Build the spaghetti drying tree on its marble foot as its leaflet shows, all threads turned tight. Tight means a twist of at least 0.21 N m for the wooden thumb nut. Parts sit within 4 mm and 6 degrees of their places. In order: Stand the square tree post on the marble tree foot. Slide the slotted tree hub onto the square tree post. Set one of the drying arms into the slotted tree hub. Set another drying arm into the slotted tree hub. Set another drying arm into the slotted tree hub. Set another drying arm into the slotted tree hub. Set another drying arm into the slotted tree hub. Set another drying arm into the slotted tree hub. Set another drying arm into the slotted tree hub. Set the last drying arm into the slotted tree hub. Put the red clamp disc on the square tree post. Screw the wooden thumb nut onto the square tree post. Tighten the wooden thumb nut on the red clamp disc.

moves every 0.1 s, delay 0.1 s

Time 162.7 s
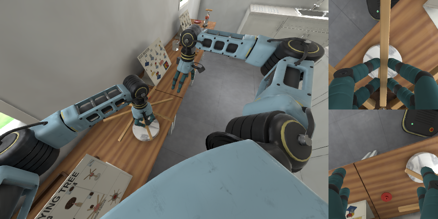C555 R525595365500600499435500424112t518434631i519567631m481566631r481434631e587538321 L475615316500600498408499460007t519512630i519490630m481489630r481512630e421559262

L500500498
hold
Rt500505500i500495500m500495500r500505500 Lt500492497i500514494m500514493r500484493
Rt500512500i500487500m500488500r500512500 Lt500497499i500505498m500506498r500494498
Rr500512500 Lt500501500i500499500m500499500r500501500
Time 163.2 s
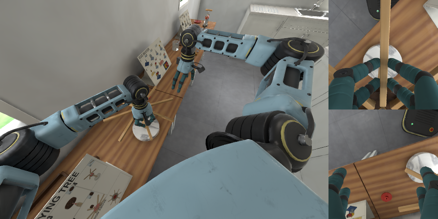C555 R525595365500600499435500424107t518439632i519562632m481561632r481439631e587538321 L475615315500600499408499460007t519513630i519489631m481489630r481512630e421559262

Rt500510499i500490499m500490499r500511499 Lt500503500i500497500m500497500r500503500
Rt500510499i500491499m500490499r500511499 Lt500503500i500497500m500497500r500503500
Rt500511500i500490500m500490500r500511500
Rt500512500i500489500m500489500r500512500 Li500497500m500497500r500502500
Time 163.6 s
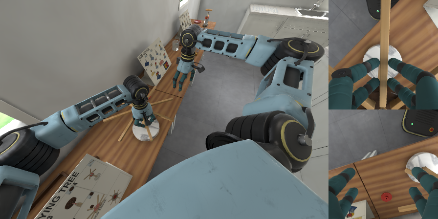C555 R525595365500600499435500424081t518453631i519549631m481549631r481452631e587538321 L475615315500600498408499460013t519516630i519486631m481486631r481515631e421559262

Rt500513500i500488500m500488500r500513500 Li500497500m500497500r500502500
Rt500512500i500489500m500489500r500512500 Lt500501500i500497500m500497500r500502500
Rt500511500i500489500m500489500r500512500 Lr500502500
Rt500505500i500489500m500490500r500505500 Lt500502501
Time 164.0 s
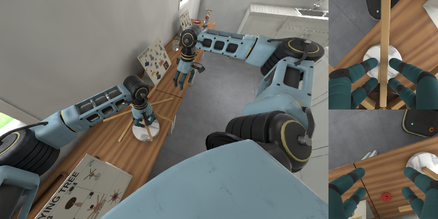C555 R525595365500600499435500424053t518467631i519537631m481536631r481466631e587538321 L475615315500600498408499460017t519517630i519483631m481483631r481517631e421559262

Rt500504500i500495500m500495500r500505500 Li500499500
Ri500495500m500496500
Rt500505499i500494499m500494499r500508499
Rt500501500i500498500m500498500r500502500
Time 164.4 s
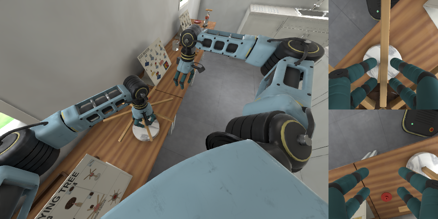C555 R525595365500600499435500424042t518471631i519530631m481530631r481471631e587538321 L475615315500600498408499460020t519518631i519482631m481482631r481518631e421559262

hold
Ri500501500m500501500 L499498498
L499491499
Rr500499500 L499481498
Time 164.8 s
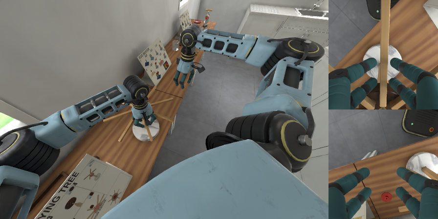C555 R525595365500600499435500424041t518471631i519529631m481529631r481472631e587538321 L475614315500600498408499460020t519518631i519482631m481482631r481518631e421559262

L492473492
L482470484
L468473474
L456477466
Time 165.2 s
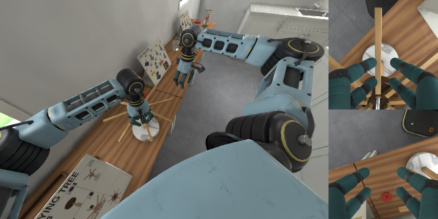C555 R524595365500600499435499424041t518471631i519529631m481529631r481471631e586538321 L470605311500600499408500460020t519518631i519482631m481482631r481518631e414555259

L448482459
L445485456
L444487454
L444489454
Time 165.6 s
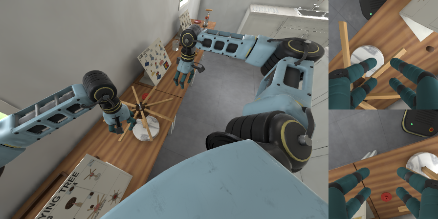C555 R525595365500600499435499424041t518471631i519529631m481529631r481471631e587538321 L452599298500600500408500460020t519518631i519482631m481482631r481518631e397554245

L444490455499500500500
L445491456
L449492458
L454493462499500501500
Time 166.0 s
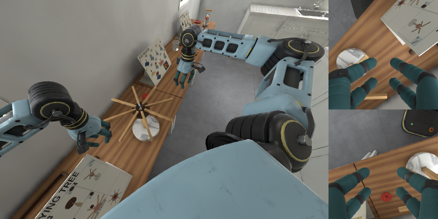C555 R525595366500600499435499424041t518471631i519529631m481529631r481471631e587538321 L434596283501600500408501460020t519518631i519482631m481482631r481518631e385553225

L461495468
L468496474
L479498482
hold
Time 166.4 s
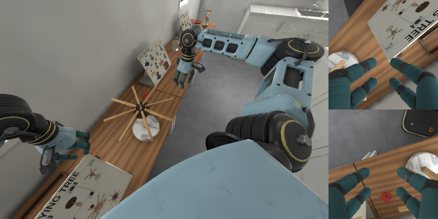C555 R525595366500600499435499424041t518471631i519529631m481529631r481471631e587538321 L422594274500600500408500460020t519518631i519482631m481482631r481518631e381551211

hold
hold
hold
hold
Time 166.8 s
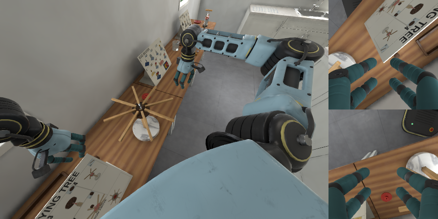C555 R525595366500600499435500424041t518471631i519529631m481529631r481471631e587538321 L422594273500600499408499460020t519518631i519482631m481482631r481518631e380551210

hold
hold
R499499498
hold
hold
R500499498
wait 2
B502498501
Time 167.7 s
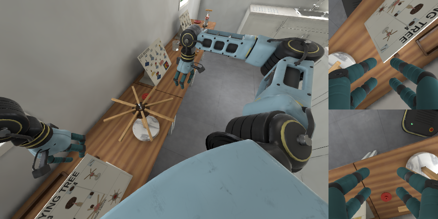C555 R525595365500600499435500424041t518471631i519529631m481529631r481471631e587538321 L422594273500600499408499460020t519518631i519482631m481482631r481518631e380551210

B509493506
B519484514
B530475521
B539469526
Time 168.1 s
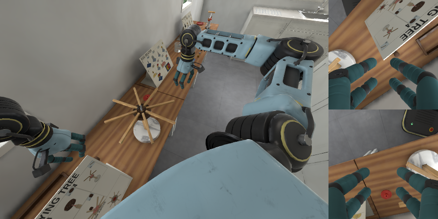C554 R524594366500600500435500424041t518471631i519529631m481529631r481471631e587538324 L421594274500600500408500460020t519518631i519482631m481482631r481518631e381552213

L501500505500500500500 B546464530
B549462533
B549461533
B546463531
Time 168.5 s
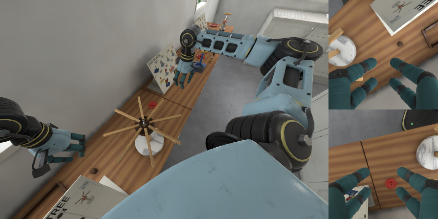C555 R524595365500600499435499424041t518471631i519529631m481529631r481471631e586538320 L421594273500600499408500460020t519518631i519482631m481482631r481518631e380551209

B541468528
B533474523
B523481516
B512490509
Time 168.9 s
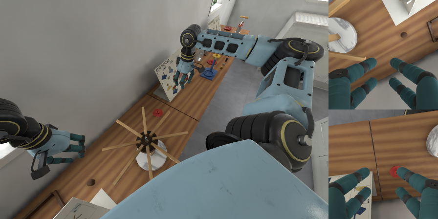C555 R525595364500600499435499424041t518471631i519529631m481529631r481471631e587538319 L421594272500600499408500460020t519518631i519482631m481482631r481518631e380551207

hold
hold
hold
hold
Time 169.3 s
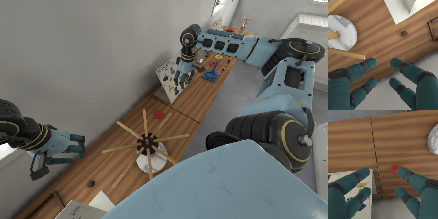C554 R525594365500600500435500424041t518471631i519529631m481529631r481471631e587538322 L421594273500600500408500460020t519518631i519482631m481482631r481518631e380551210

hold
hold
L501500499
hold
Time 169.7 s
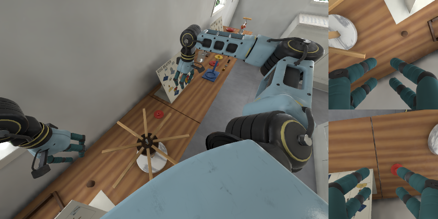C555 R525595365500600499435499424041t518471631i519529631m481529631r481471631e587538321 L421594273500600500408500460020t519518631i519482631m481482631r481518631e380551209

hold
hold
hold
hold
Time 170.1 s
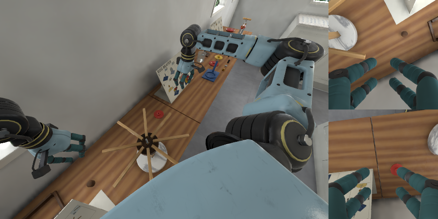C555 R525595365500600499435500424041t518471631i519529631m481529631r481471631e587538321 L422594273500600500408500460020t519518631i519482631m481482631r481518631e380551210

R494508499500496500500
R488518498500492500500
R479530498500485500500
R473540499500479500500
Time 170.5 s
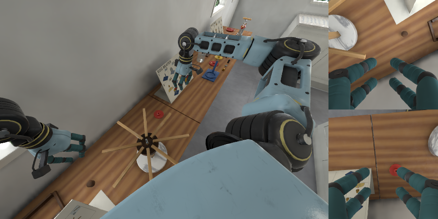C555 R521600365500600499441499419041t518471631i519529631m481529631r481471631e584538323 L422594273500600500408500460020t519518631i519482631m481482631r481518631e380551210

R466549500501470501500
R462557500501464501500
R459561499501458501500
R458563498501456501500e450514520
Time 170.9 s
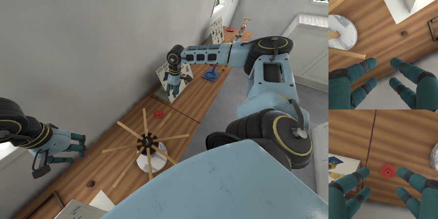C555 R509618366501600499477499403041t518471631i519529631m481529631r481471631e572541330 L422594273500600500408500460020t519518631i519482631m481482631r481518631e380551210

R457563499501455501500
R458561499501457502500
R461557499501462502500
R465551498501469502500
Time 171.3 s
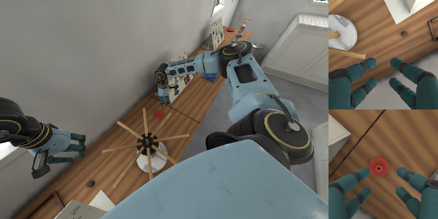C555 R495640366501600499527499404041t518471631i519529631m481529631r481471631e554548335 L422594273500600500408500460020t519518631i519482631m481482631r481518631e381551210

R472541498501477501500
R479532498501484501500
R487519499501491501500
hold
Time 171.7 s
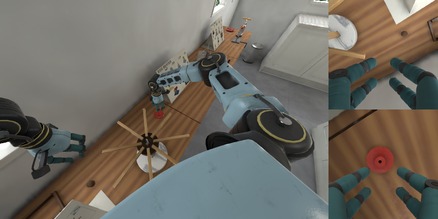C555 R486652366501600499548499412041t518471631i519529631m481529631r481471631e543556334 L422594273500600500408500460020t519518631i519482631m481482631r481518631e381551210

hold
hold
hold
hold
hold
